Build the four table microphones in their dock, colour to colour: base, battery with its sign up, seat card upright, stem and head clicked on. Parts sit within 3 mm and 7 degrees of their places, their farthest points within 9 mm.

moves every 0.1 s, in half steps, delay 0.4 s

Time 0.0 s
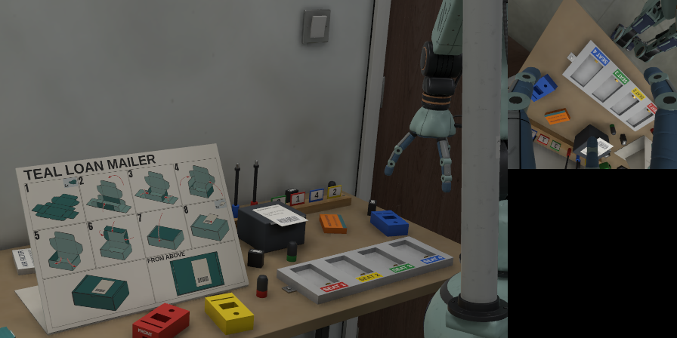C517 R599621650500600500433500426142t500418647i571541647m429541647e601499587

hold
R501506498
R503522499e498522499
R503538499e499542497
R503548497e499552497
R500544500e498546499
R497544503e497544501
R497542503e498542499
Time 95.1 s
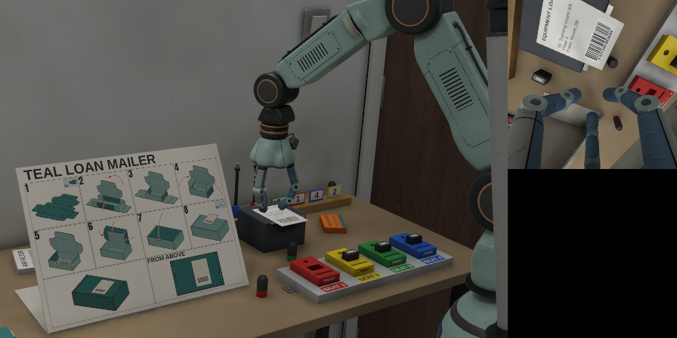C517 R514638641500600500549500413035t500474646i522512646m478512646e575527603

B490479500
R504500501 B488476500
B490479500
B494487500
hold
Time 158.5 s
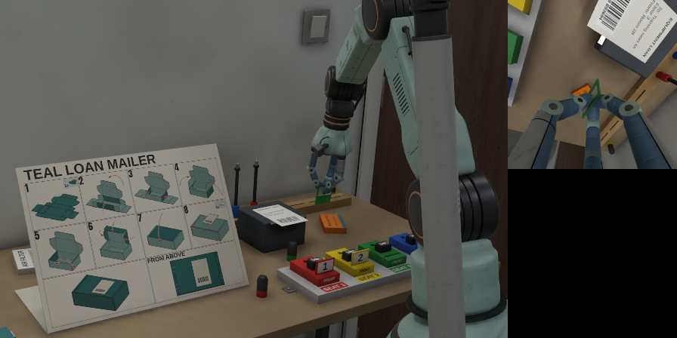C517 R551639675491599508443489582000t500491647i505504646m494505646e566526598

R566504423
R564508422
R557514428
R547520442
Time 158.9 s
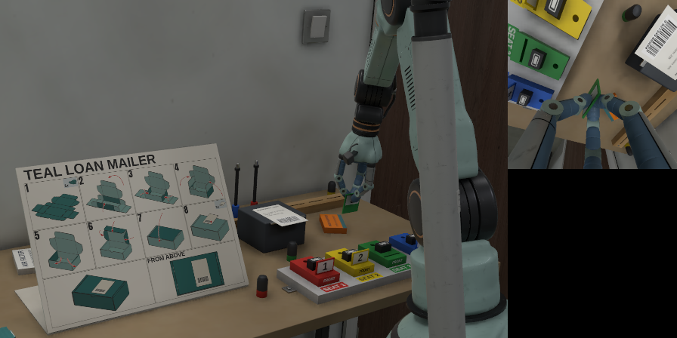C517 R565638657491599508443489582000t500491647i505504646m494505646e571519585

R535530459
R521534475i483489488
R510536489
R503530497
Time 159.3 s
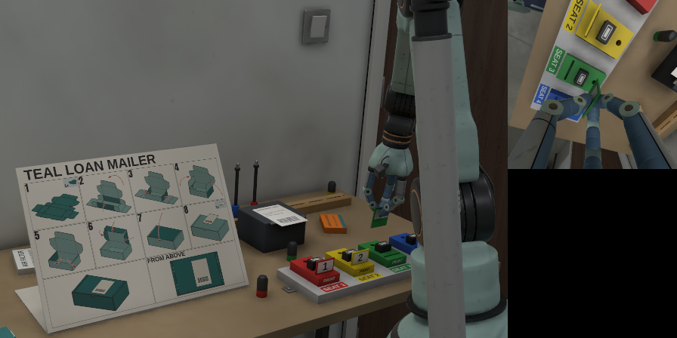C517 R578641641491599508443489582000t500491647i505504646m494505646e573516577

R500518500
hold
hold
hold
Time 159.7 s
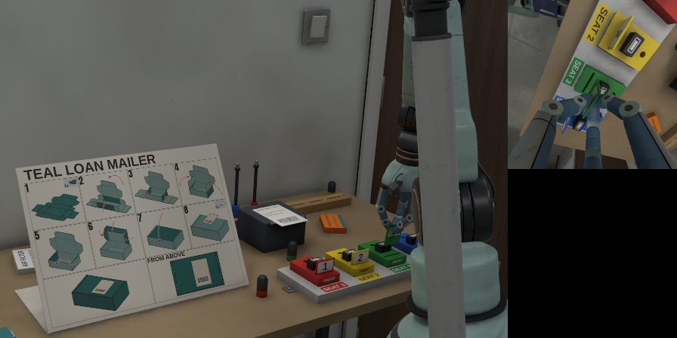C517 R582648636492599507443490582000t500491646i506505646m495505646e574517581

R498502499495500496500
R497506501490502491500
R497508501493502489500
R497510501494500492500
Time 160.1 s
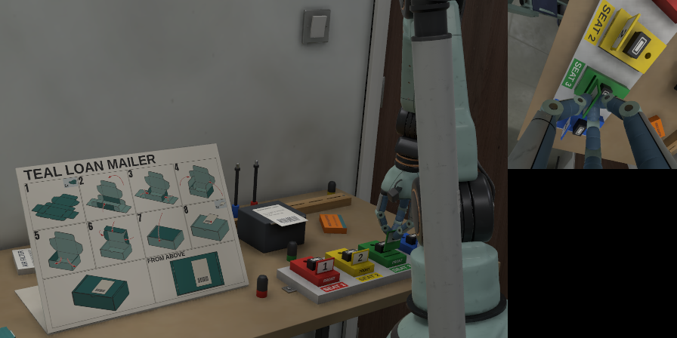C517 R582649636492599507443490582000t500491646i506505646m495505646e574517582

R500510500
R500510500
R500510500
R500508500
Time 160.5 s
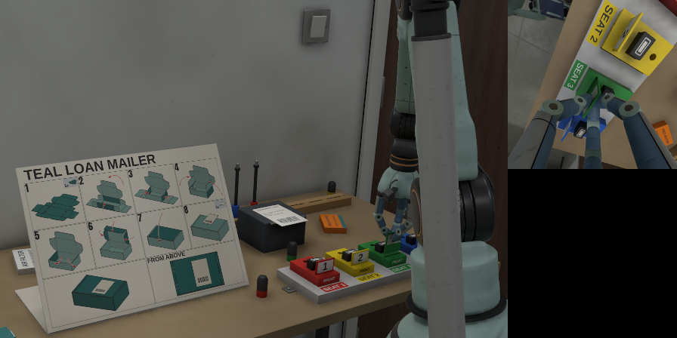C517 R582651636499600501443498582000t500491646i506505646m495505646e573519585

R500504500
hold
hold
R500506500
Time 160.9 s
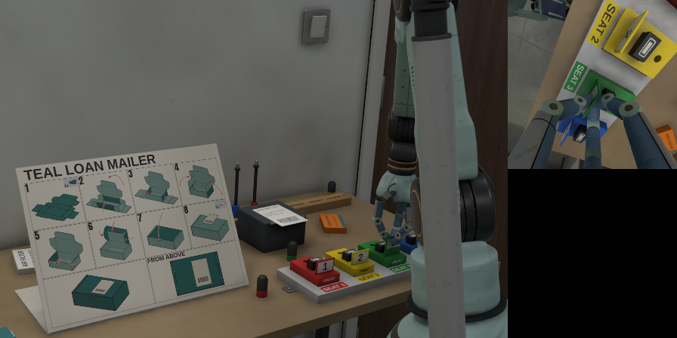C517 R582653636499600501443499582000t500491646i506505646m495505646e573519587

R500512500
R500512500
R500510500
R500510500
R500508500t500518489i484489488
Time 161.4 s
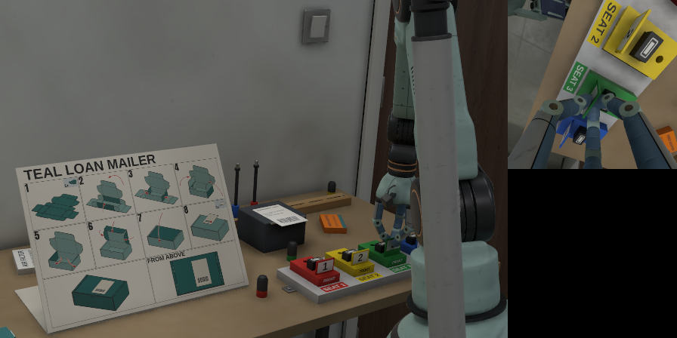C517 R582655636499600501443499582000t500491646i506505646m495505646e573520588

hold
Rt500514492i488492491m515490490
R500502500t500505498i496497498m505496497
Rt500499500i501500500m499500500
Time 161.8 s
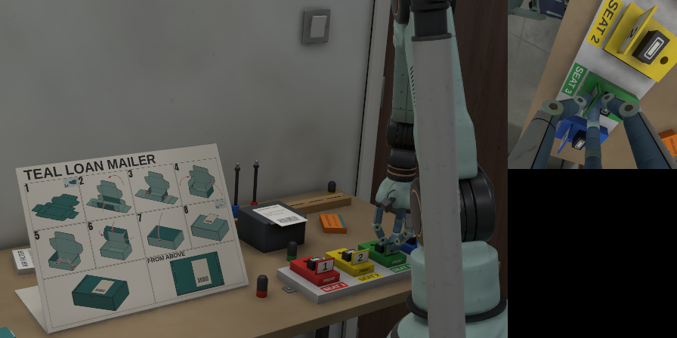C517 R582657636499600501443499582000t500491646i506505646m495505646e573521590

Rt500497500i502501500m497501500
Rt500495500i504502500m496502500
Rt500494500i506502500m494502500
hold
Rt500498500i504501500m496501500
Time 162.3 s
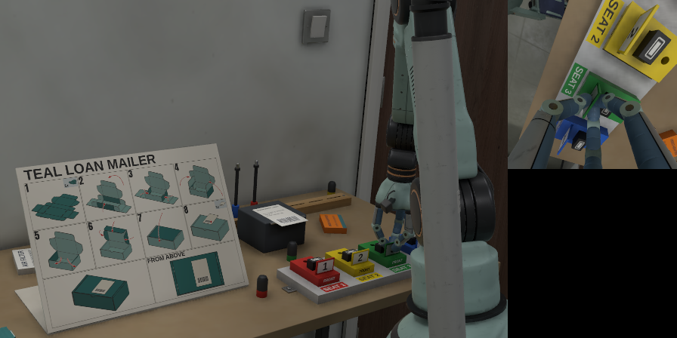C517 R582657636499600501443499582002t500490647i507506647m494506646e573521590

R500496500
R500486500
R500472500t500495499i505503500m495502500
R497458501
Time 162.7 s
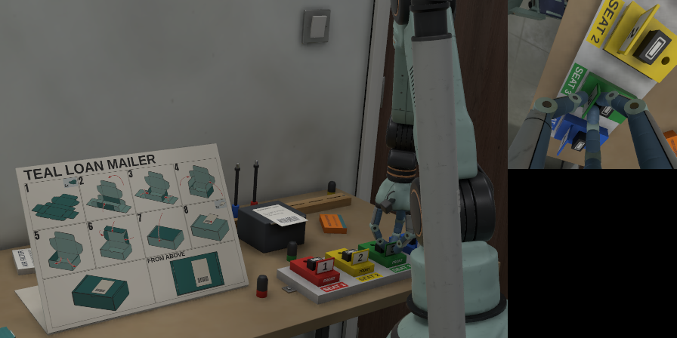C517 R582657636499600501443499582014t500484647i512508647m488508646e573521591

R491448508t500496500i504502500
R477446520500502500500
R462448534
R444454549500504500500
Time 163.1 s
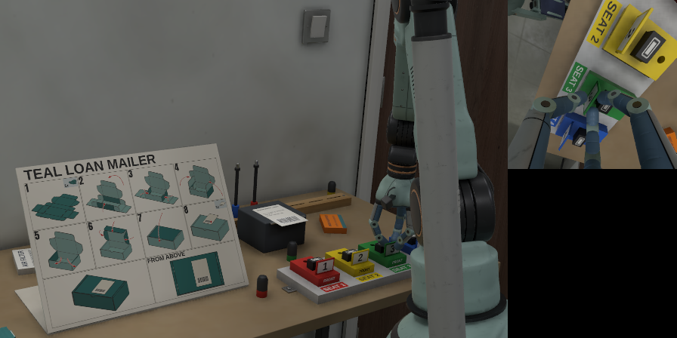C517 R582653636499600501443499582021t500481646i515509646m485509646e573519585

R432456560498506499500
R427460562498506499500
R424464564500508500500
R422468565502508501500
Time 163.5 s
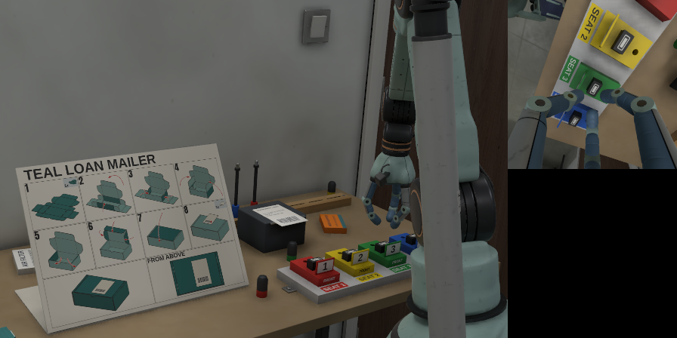C517 R575641641499600501444499583026t500478647i518511646m482510646e571517580

R422470565502506501500
R423472567499506502500
R423472567499508502500
R421474567500508500500
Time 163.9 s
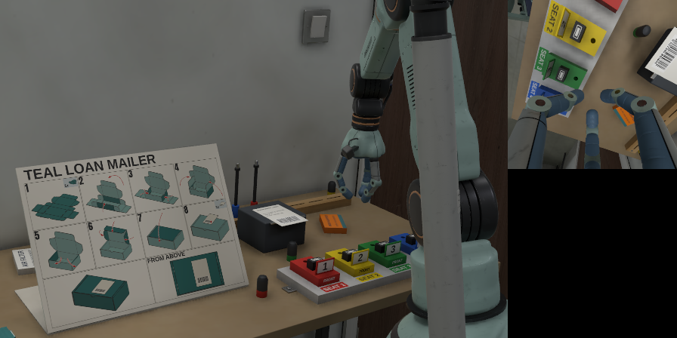C517 R559632655500600500449500586026t500478647i518511646m482510646e568520586

R422476565502506501500
R422478565502506501500
R421478567502506501500
R421482569499506502500
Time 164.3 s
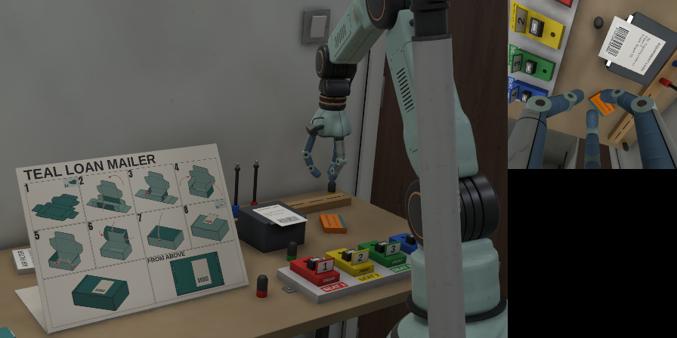C517 R542626670500600500454500589026t500478647i518511646m482510646e562526596

R423486567499506502500
R427494562502506501500
R436502555502504501500
R453512539
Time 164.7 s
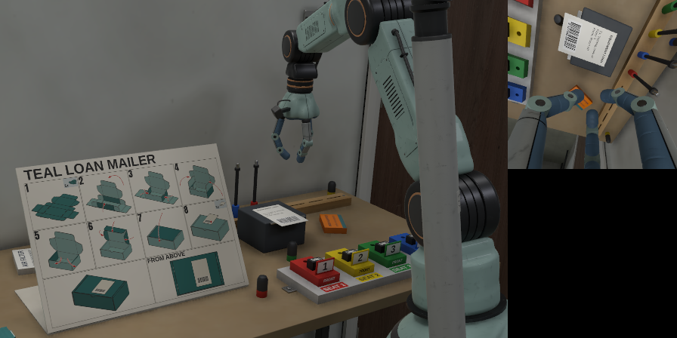C517 R524620684501600500458500591026t500478647i518511646m482510646e554537608

R470524526501502503500
R485528514
R496528505502500501500
R499518502
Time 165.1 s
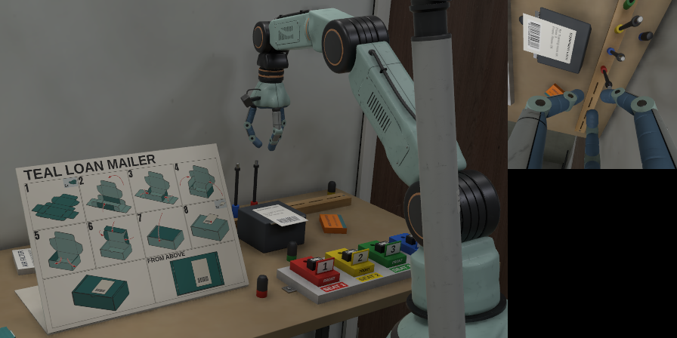C517 R509620696501600499461501592026t500478647i518511646m482510646e547554620

hold
hold
hold
R501506498
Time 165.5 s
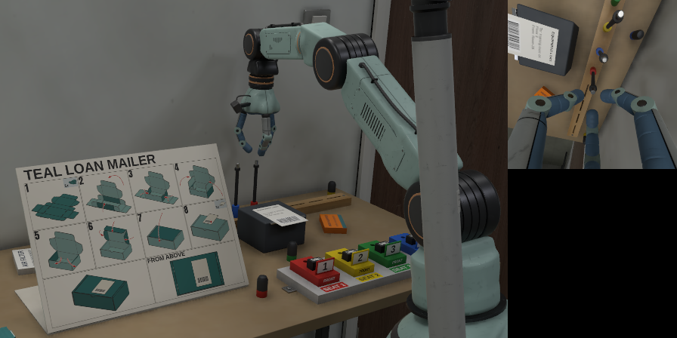C517 R507625699500600500462500592026t500478647i518511646m482510646e546557622

R499512496
R499522496
R499530497
R498544499
R501554498
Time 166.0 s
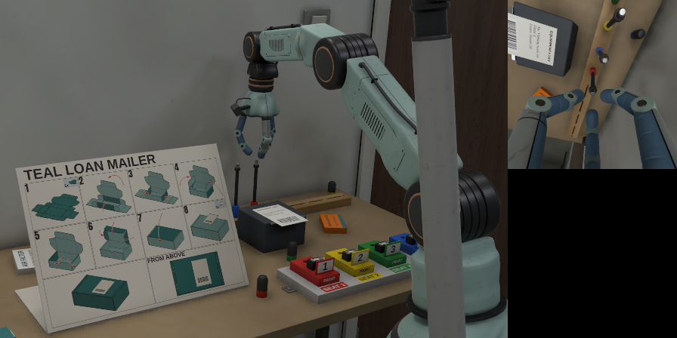C517 R507627699500600500462500592026t500478647i518511646m482510646e546557622

R501560498
R500560500
R500550500
R500538500t500501500i499500500
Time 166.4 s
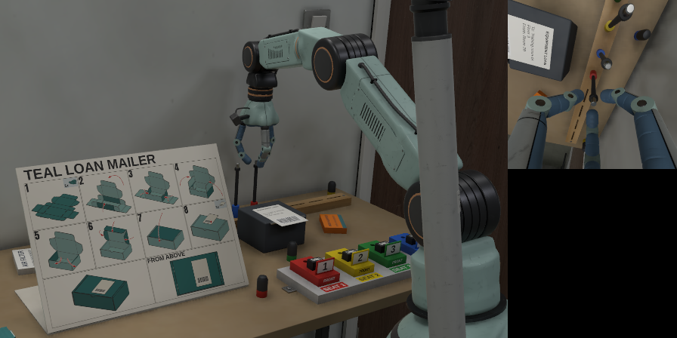C517 R506635698500600500462500592026t500478647i518511646m482510646e545558622

R500524500t500504498i495497498m504498498
R500514500t500501500i500499500m500501500
R500506500t500503499i497498499m503498499
Rt500505498i494497497m506496497
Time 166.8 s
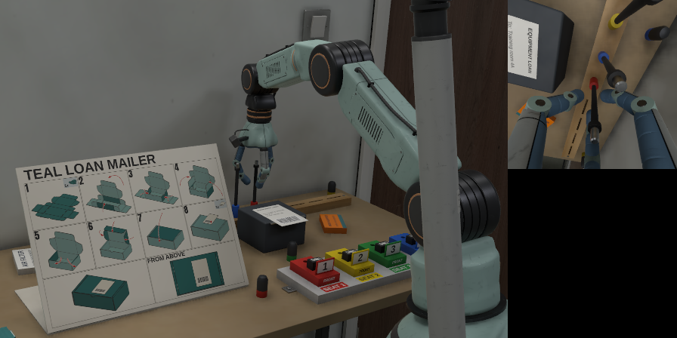C517 R506646698500600500462500592026t500479647i518511646m482510646e544562624

Rt500508497i490495496m510494496
Rt500502502i499499502m501500502
Ri501501503m498501503
Rt500500503i506504503m494504503
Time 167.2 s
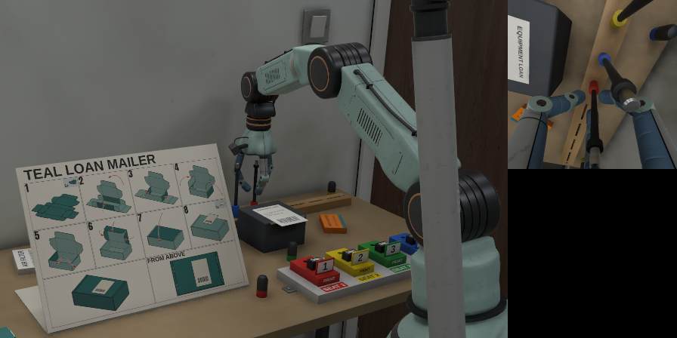C517 R506649698500600500462500592020t500482646i516509646m484509645e544562624

Rt500504500
Rt500506499
Rt500506500
Rt500505500
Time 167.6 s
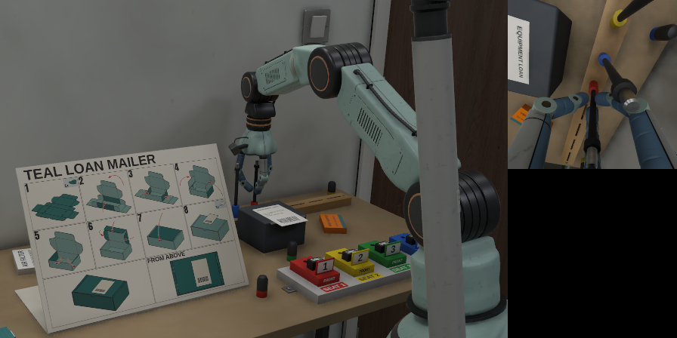C517 R506649698500600500462500592013t500485647i512507646m487507646e544562624

Rt500505500
Rt500502499i496497499m504498499
Rt500504497i491495496m509495496
Rt500501500i495497500m504497500
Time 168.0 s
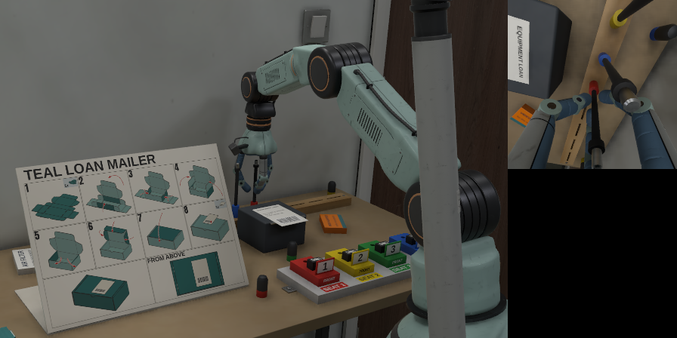C517 R506649698500600500462500592015t500491647i516510647m483510647e544562624

Ri497498501m502498501
Rt500498501i501500501m499501501
Rt500502498i496498497m504498497
Rt500505496i492496494m508496495
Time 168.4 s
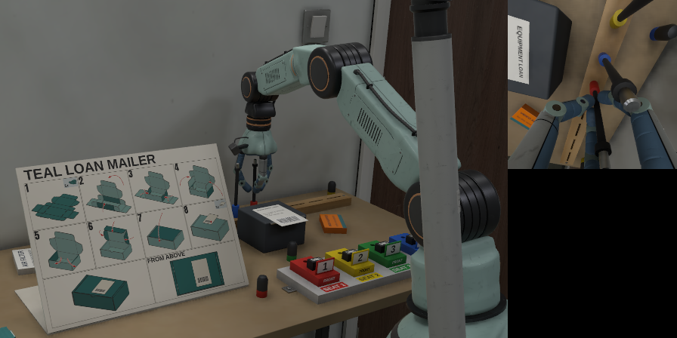C517 R506649698500600500462500592004t500496645i511507645m488507645e544562624

Rt500506496i491496494m508496495
Ri492496496m508496496
Rt500504498
R500492500
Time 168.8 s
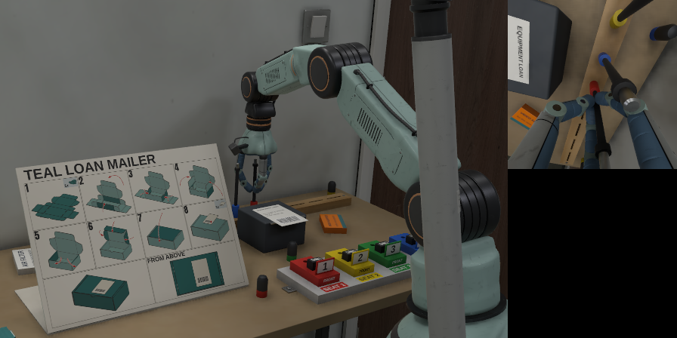C517 R506649698500600500462500592003t500496645i510506646m489506645e544562624

R500480500t500504498
R503464499
R505446497t500505498
R513432492t500499503i503502502m501501503
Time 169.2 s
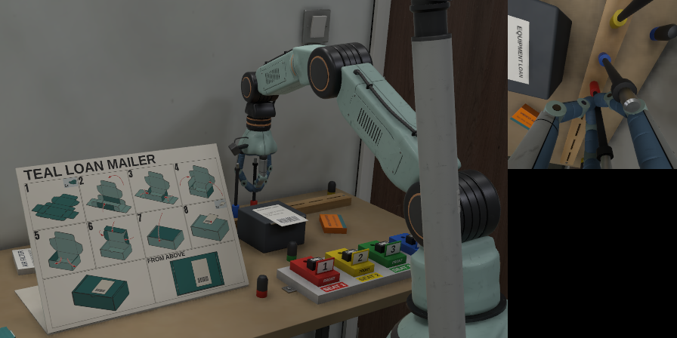C517 R506649698500600500462500592000t500498644i509505645m491504644e544562624

R526432479t500499502m501500502
R533436463t500499501m503499501
R535446446m505498499
R530458434m506497499
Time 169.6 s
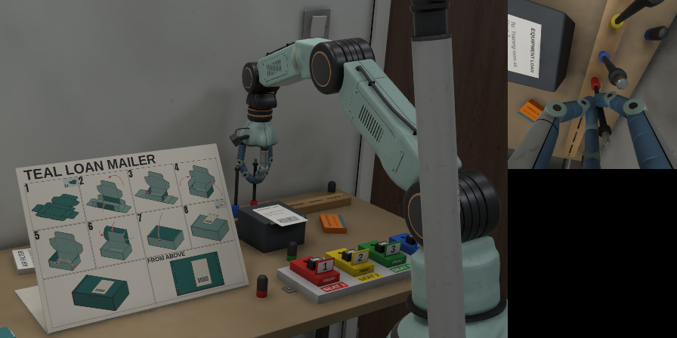C517 R507640698500600500462500592000t500497645i509505645m491505645e546557621

R518476453m506497499
R505494485t500504498i495498498m506498497
Ri495497498m506498496
R499500502500500500500
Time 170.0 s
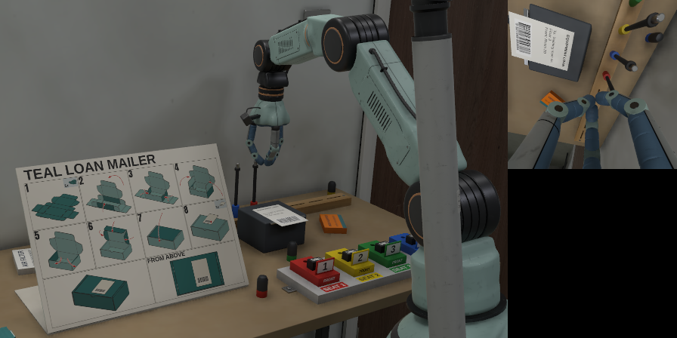C517 R514627688500600501462499592003t500496647i512507647m491505647e551541610

hold
hold
Rt500503498
Rm505498497
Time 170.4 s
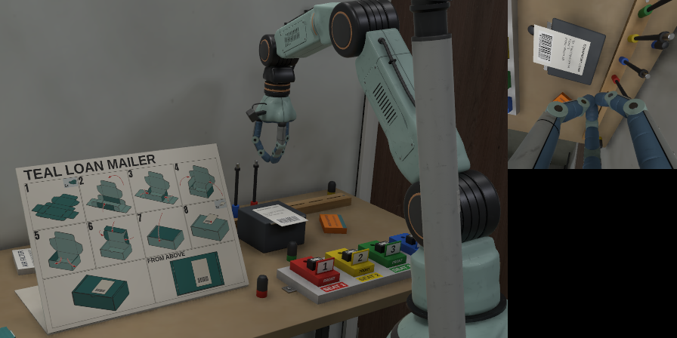C517 R516625684500600500462500592000t500496647i509506646m491505647e552539609

hold
hold
Rt500502499
hold
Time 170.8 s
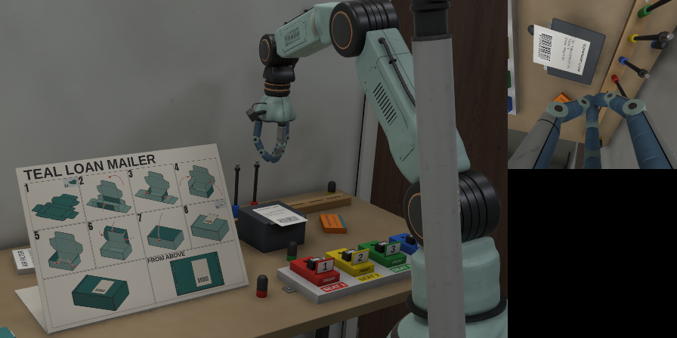C517 R516625684500600501462499592000t500496646i509506646m491505647e552539609

hold
R496500507
R488500517t500499499i499499499m502500498
R479498531t500491500i504502500m496503499
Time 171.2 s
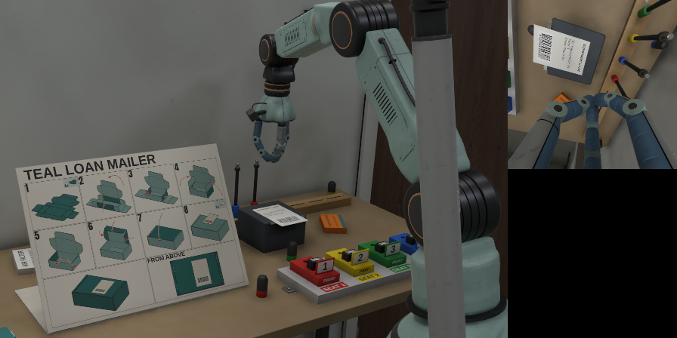C517 R516625684500600501462499592000t500496646i509506646m491505647e552539609

R472498541t500484500i508504500m491506500
R468502546498500499500t500484501i508505501m490506501
R469506544t500491500
R478508535i503502501
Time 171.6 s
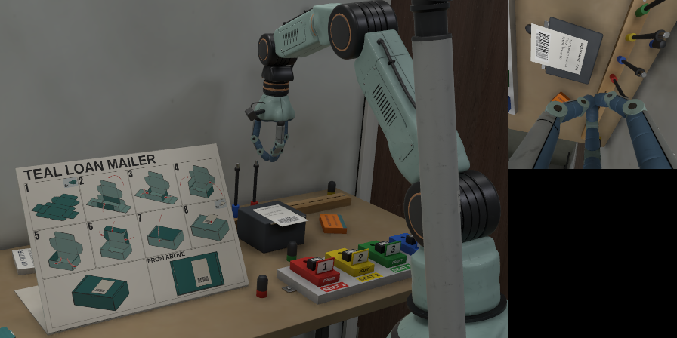C517 R514625687500600501462499592002t500495646i509505646m491505646e550543612

R488506523
hold
Rm501499500
R498500499
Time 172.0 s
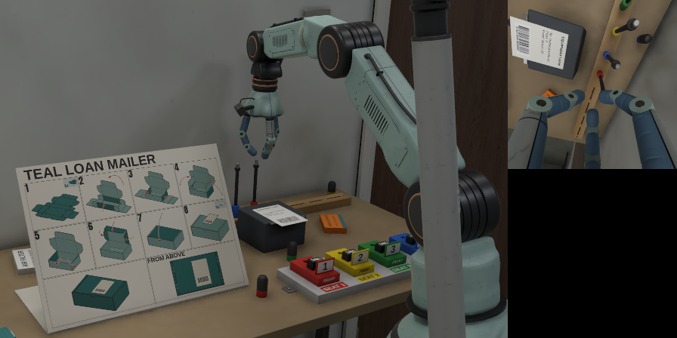C517 R507625696500600499462501592026t500479646i517510646m482511647e546555621

hold
hold
hold
R500506500
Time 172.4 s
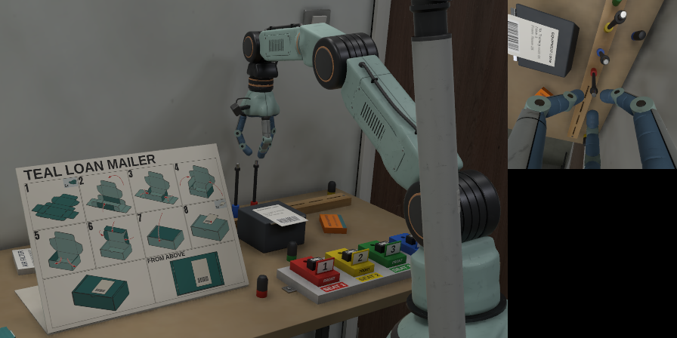C517 R507626698500600500462500592027t500479646i518510647m481511647e546557622

R500514500
R500522500
R500530500
R500542500
R500554500
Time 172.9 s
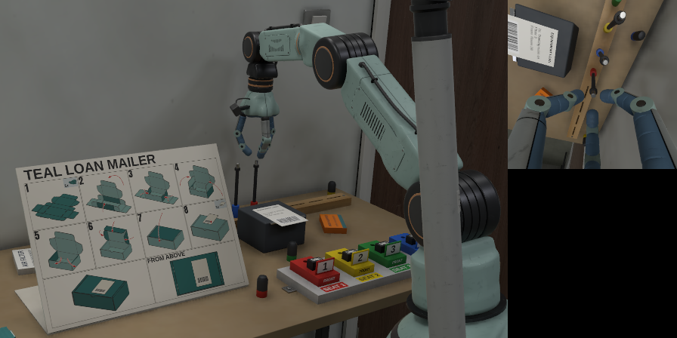C517 R506627698500600500462500592026t500479646i518510647m482511647e546557622

R500560500
R500560500
R500552500
R500538500i499500500m501499500
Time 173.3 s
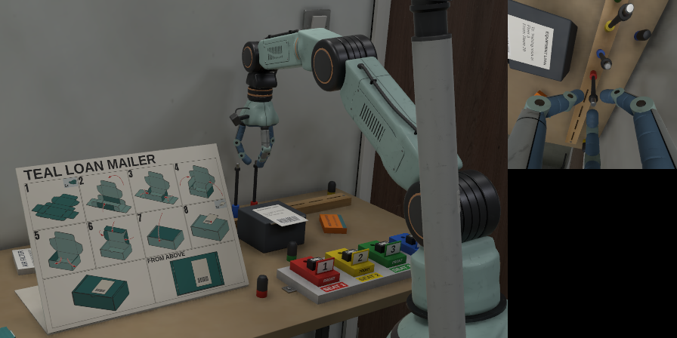C517 R506634698500600500462500592026t500479646i518510647m482511647e545559623

R500524500t500502499i495497498m505497498
R500514500t500502501i499499500m501499500
Rt500502499i497498498m504498498
Rt500501501i501501501m499501501
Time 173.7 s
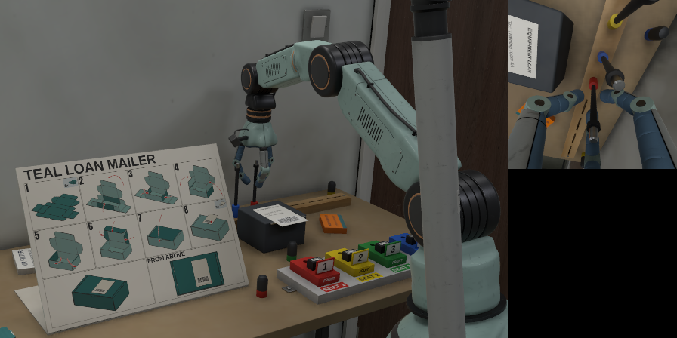C517 R506646698500600500462500592026t500479646i518510647m482511647e544562624

Rt500502499i497498499m504498499
Rt500503501i498499501m502499501
Rt500504501i497498501m503498501
Ri497498501m503498501
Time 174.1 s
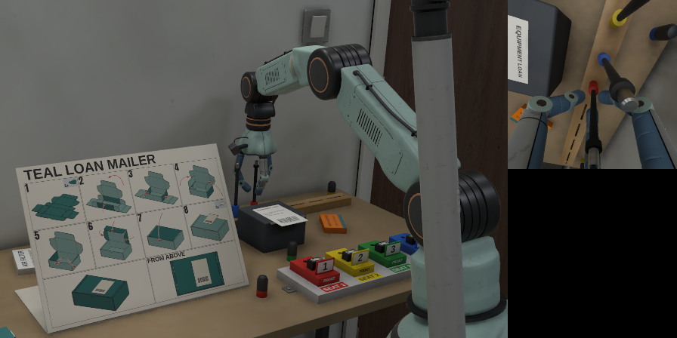C517 R506649698500600500462500592020t500481646i515509645m485509646e544563624

Rt500505500i496498500m504497500
Rt500506500i495497500m505497500
Rt500506500i495497500m505497500
Rt500506500i499500500m501500500
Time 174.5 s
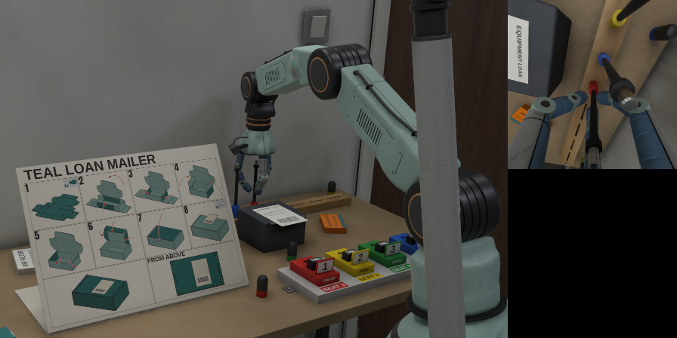C517 R506649698500600500462500592013t500485647i512507647m488507647e544563624

Rt500502499i497499498m504499498
Rt500504497i492496495m508496495
Rt500507496i488493493m512493493
Rt500509495i487492492m513492492
